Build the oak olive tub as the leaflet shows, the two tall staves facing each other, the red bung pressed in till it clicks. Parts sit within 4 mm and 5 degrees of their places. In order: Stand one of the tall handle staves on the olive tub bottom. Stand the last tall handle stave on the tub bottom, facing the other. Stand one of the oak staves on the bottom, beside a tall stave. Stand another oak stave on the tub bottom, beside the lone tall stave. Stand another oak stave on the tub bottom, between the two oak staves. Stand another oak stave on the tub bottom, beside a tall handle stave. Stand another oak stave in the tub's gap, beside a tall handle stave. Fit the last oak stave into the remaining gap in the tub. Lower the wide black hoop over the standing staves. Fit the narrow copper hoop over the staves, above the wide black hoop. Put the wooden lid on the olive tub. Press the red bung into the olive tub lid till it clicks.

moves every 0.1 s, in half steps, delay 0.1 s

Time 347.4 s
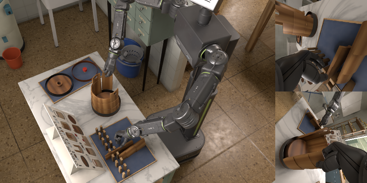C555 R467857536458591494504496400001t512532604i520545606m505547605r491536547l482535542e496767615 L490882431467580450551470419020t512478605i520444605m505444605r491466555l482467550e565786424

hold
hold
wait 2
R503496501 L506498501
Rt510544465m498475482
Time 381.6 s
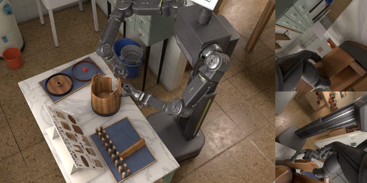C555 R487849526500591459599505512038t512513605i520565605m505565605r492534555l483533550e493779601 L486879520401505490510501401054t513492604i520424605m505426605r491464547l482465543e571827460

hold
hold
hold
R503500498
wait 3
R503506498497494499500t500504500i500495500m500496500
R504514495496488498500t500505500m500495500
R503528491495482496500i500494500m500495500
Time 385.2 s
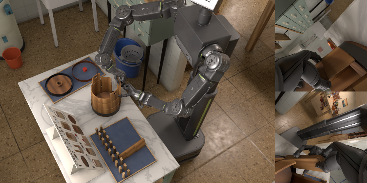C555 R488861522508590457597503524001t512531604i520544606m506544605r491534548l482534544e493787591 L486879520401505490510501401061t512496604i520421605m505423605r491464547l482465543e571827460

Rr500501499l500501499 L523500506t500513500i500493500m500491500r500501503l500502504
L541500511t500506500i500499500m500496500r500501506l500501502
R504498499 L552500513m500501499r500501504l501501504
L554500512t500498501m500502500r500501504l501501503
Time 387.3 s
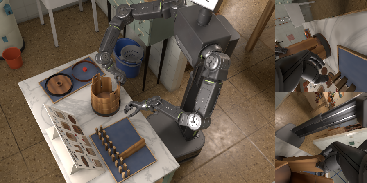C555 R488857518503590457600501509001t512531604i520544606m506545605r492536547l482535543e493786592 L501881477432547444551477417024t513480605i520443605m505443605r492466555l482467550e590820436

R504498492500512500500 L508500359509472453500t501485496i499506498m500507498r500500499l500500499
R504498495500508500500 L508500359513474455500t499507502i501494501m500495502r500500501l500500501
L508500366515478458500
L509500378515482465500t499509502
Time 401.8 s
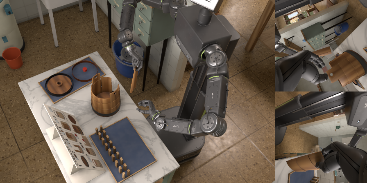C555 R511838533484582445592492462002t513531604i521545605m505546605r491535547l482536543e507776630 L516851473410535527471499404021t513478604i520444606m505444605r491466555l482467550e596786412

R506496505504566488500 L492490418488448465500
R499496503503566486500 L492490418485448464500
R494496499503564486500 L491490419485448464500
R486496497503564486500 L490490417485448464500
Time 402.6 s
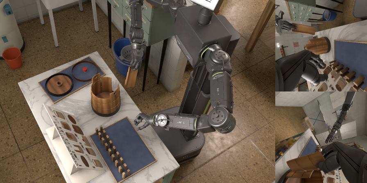C555 R505838533464590474530485406002t512531604i521545605m505546605r491535547l482536543e513779637 L513850439440572464533481408021t513478604i520444606m505444605r491466555l482467550e598766409

R449500493502568489500 L487492417485450464500e462472504
R449500493504568488500 L489496420486452466500e465488505
R449502493504568488500 L490502429487456467500e465500505
R449502493505566489500 L491512451491468477500
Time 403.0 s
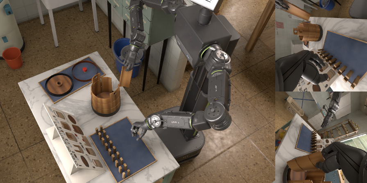C555 R497838532464593489494486401002t512531604i521545605m505546605r491535547l482536543e513785634 L512849425467577446552467421021t513478604i520444606m505444605r491466555l482467550e594762409

R449502493505566489500 L496520473495482486500e477520506
R449502493505566487500e472530444 L499518491
R452506494505566487500e471528440
R458528495505558489500
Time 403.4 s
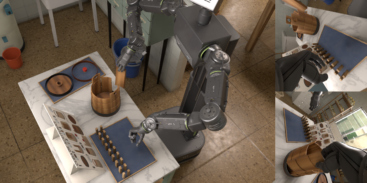C555 R488839531470595505455490411002t512531604i521545605m505546605r491535547l482536543e509791626 L511852420480578441557460428021t513478604i520444606m505444605r491466555l482467550e590765410

R464554498504548492500
R477574499504532495500
R489580502
R499566503
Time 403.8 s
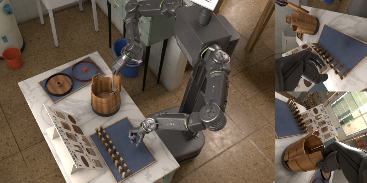C555 R482849531478597514432495427002t512531604i521545605m505546605r491535547l482536543e507797618 L511853419480578440557460428021t513478604i520444606m505444605r491466555l482467550e589765410

R502546503
R502524503
hold
Ri494479489r500501499
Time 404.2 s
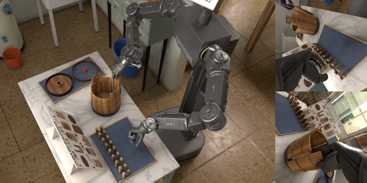C555 R482857531478596515432495427002t512531604i521545605m505546605r491535547l482536543e509802617 L511852420480578440557460428021t513478604i520444606m505444605r491466555l482467550e589765410

hold
hold
hold
hold
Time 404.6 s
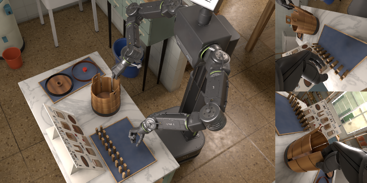C555 R482857531478596515432495427002t512531604i520545606m505545605r491536547l482536543e509802617 L511852420480578440557460428021t513478604i520444606m505444605r491466555l482467550e589765410

R501498502 L502498503
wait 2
R500500500
R496502498
R495502496
R494502495499500498500
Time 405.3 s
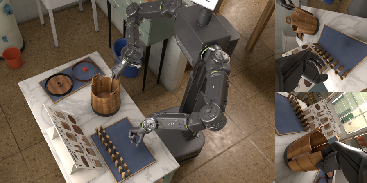C555 R482857531478596515432495427002t512531604i520545606m505545605r491536547l482536543e509802616 L511852420480578440557460428021t513478604i520444606m505444605r491466555l482467550e589765410

R495504493
R494504495
R494504495
R494504495
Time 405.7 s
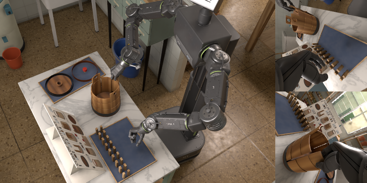C555 R480858529479597514432496427002t512531604i520545606m505545605r491536547l482536543e508802615 L511852420480578440557460428021t513478604i520444606m505444605r491466555l482467550e589765410

R497506495
R499508498
R500510500
R501510502e497498495
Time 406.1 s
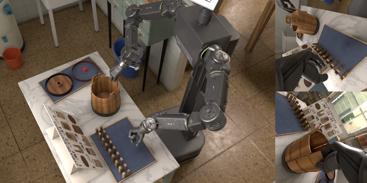C555 R479859528479597514432496427002t512531604i520545606m505545605r491536547l482536543e508803614 L511852420480578440557460428021t513478604i520444606m505444605r491466555l482467550e589765410

R501510502
R501510502
R501510502
R504512502
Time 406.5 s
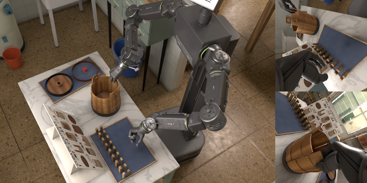C555 R479862528479597514432496427002t512531604i520545606m505545605r491536547l482536543e508803613 L511852420480578440557460428021t513478604i520444606m505444605r491466555l482467550e589765410

R504512502
R504512502
R502510503t505535480i495478488m499483490
R502510503
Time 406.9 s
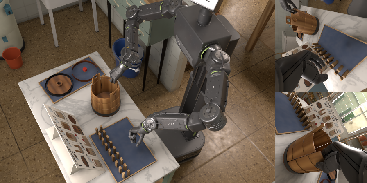C555 R479864528479597514432496427002t512531604i520545606m505545605r491536547l482536543e508804613 L511852420480578440557460428021t513478604i520444606m505444605r491466555l482467550e589765410

R501510502
R501510502
R501510502
R501510502
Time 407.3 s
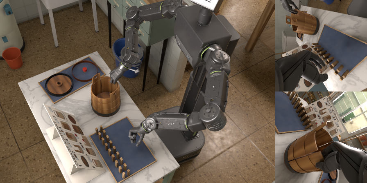C555 R479866528479597514432496427002t512531604i519545606m505546605r491536547l482536543e509805613 L511852420480578440557460428021t513478604i520444606m505444605r491466555l482467550e589765410

R503508501
hold
R502504503501502497500
hold
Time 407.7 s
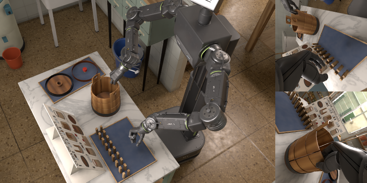C555 R479867528479597514432495427001t512531604i519545606m505546605r491536547l482536543e509806612 L511852420480578440557460428021t513478604i520444606m505444605r491466555l482467550e589765410

hold
R499504503500500500500
Rt503519492i498489495m499491495 L497496507500496500500
Rt499500500i500499500m500499500 L490492514503490501500
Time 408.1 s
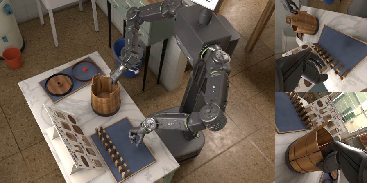C555 R479867528480597514431496428001t512531604i519545606m505546605r491536547l482536543e509806612 L511852420480578440557460428021t513478604i520444606m505444605r491466555l482467550e589765410

R502502503t500499500i500501500m500501500 L474484530506478501500
Rt500499500i500502500m500502500 L458474548509464503500
Rt501499500i500502500m500502500 L444466563513450505500
Rt501498500i500503500m500503500 L434460574517442508500
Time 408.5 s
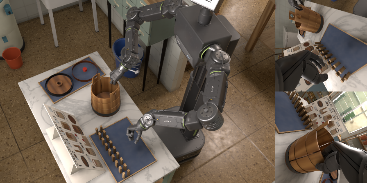C555 R479867528479597515431496428006t511528604i519546606m505547605r491536547l482536543e509806612 L507850424486579441565462434021t513478604i520444606m505444605r491466555l482467550e585766411

Rt501493500i500510500m500508500r500499503l500498502 L431458576518438509500
Rt501488500i500514500m500513500l500499502 L432458578521438513500
Rt500488500i500515500m500514500r500498506l500499504 L433458575520436515500
R501498502t500492500r500499503l500499502 L434458577521438517500e426504541
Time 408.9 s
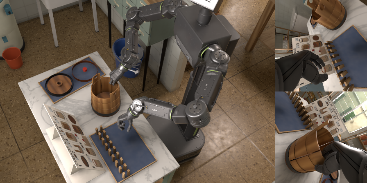C555 R479868528480597514431496428020t512522604i519555606m505555605r491535549l482534544e509806612 L496844437503585448587472459021t513478604i520444606m505444605r491466555l482467550e573767416

R501492502l501498503 L434458574521438520500
R501480502m500502500r500500502l501499503 L436458573522440521500
R498456501i501500499l501499503 L438460572523440523500
R491426501499502498500e482464505 L439462571525440522500
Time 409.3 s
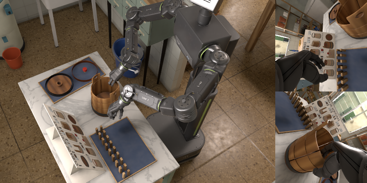C555 R479866528480597514431496428037t512514604i519565606m505564605r492534552l482533548e509806613 L484837450511592463599485493021t513478604i520444606m505444605r491466555l482467550e561768423

R467410501495508493500r500500502 L441462569526442524500
R431410499493514486500 L442462568525442526500e443496556
R402418499486520480500 L442462568526442528500e442478561
R386422500481522476500 L441462567526444528500e442454564
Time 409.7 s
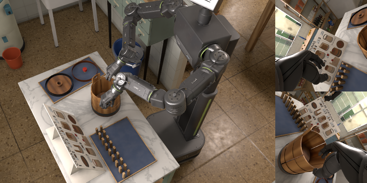C555 R474853528484598513428497431038t512514604i520564605m505565605r492534555l482532550e505799614 L472830464508598482596497528021t513478604i520444606m505444605r491466555l482467550e550770432

R382424501476524475500e483478492 L444464567528444527500e445448572
R382426501472524473500e474468479 L446464566528446527500e450460573
R383426502468522474500 L446460566529446529500e458480570
R383426502464522476500 L447464565530446530500e459490574
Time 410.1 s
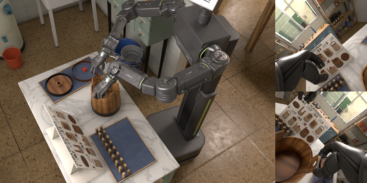C555 R453840528501600501419501442038t512514604i520564605m505565605r492534555l482532550e501792612 L461824476495600499580505559021t513478604i520444606m505444605r491466555l482467550e541762444

R385428501460522477500 L449466564529448529500e464494575
R385428501457520479500 L453468559528450527500e467498576
R389432503455518480500 L462472550523458523500e474494569
R396436503454518483500 L474480537517470518500e481492554
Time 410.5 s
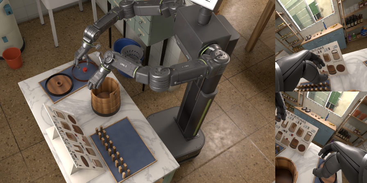C555 R432827528515596477412503452038t512514604i520564605m505565605r492534555l482532550e496787606 L451818488476596512556503583021t513478604i520444606m505444605r491466555l482467550e534760457

R415448503462516487500 L486488522511482512500
R441464499473512492500
R467480498483508497500
R489490498492504498500
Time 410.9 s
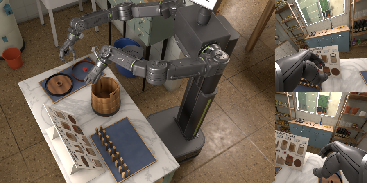C555 R415817528521586453408501460038t512514604i520564605m505565605r492534555l482532550e493784595 L446815494467593516543500590021t513478604i520444606m505444605r491466555l482467550e532759464

hold
hold
L504498499
hold
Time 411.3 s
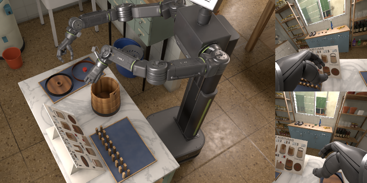C555 R413816527521584449408500462038t512514604i520564605m505565605r492534555l482532550e493783593 L446815493466593516543500590021t513478604i520444606m505444605r491466555l482467550e532759464

hold
R505498497
R507498495 L504498495
L505498494
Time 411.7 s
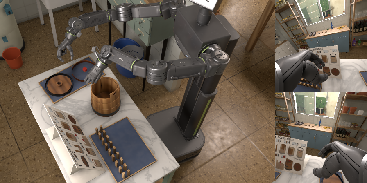C555 R413816527521584449408500462038t512514604i520564605m505565605r492534555l482532550e493784593 L446815493466593516543500590021t513478604i520444606m505444605r491466555l482467550e532759464

R508498497
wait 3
Li500499500
Lt500506501i500492501m499505497
Lt499517502i497480502m499515485
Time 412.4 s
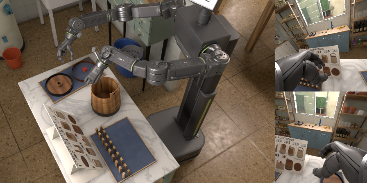C555 R414816527521584449408500462038t512514604i520564605m505565605r492534555l482532550e493784593 L446815493466593516543500590021t513478604i520444606m505444605r491466555l482467550e532759463

Lt500527500i495472499m499518471
Lt500527498i495475497m500514465
Li495485496m501506475
Lm501501486
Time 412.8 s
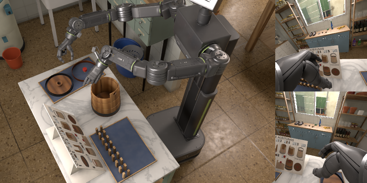C555 R414816527521584449408500462038t512514604i520564605m505565605r492534555l482532550e493784593 L446815493466593516543500590049t512501605i516417606m504463577r491466555l482467550e532759463

Lm501500494
hold
Li500497499m500500499
Rt500499500i499502501m500499499
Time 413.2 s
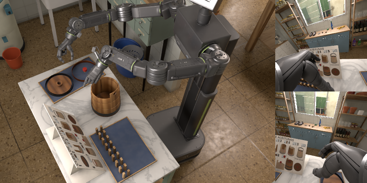C555 R414816527521584449408500462038t512514604i520564605m505565605r492534555l482532550e493784593 L446815493466593516543500590058t512510603i513414605m505464563r491466555l482467550e532759463

Rt500493501i498509502m499488494
Rt500484501i495518501m499478481
Rt501479499i495520498m500475466
Rt501482498i495515497m501484464
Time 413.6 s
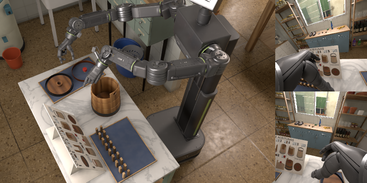C555 R414816527521584449408500462050t512500606i516582606m504543586r492534555l482532550e493784593 L446815493466593516543500590059t512510603i513412604m505464563r491466555l482467550e532759463

Rm501494478
hold
Ri499502499m500500497
hold
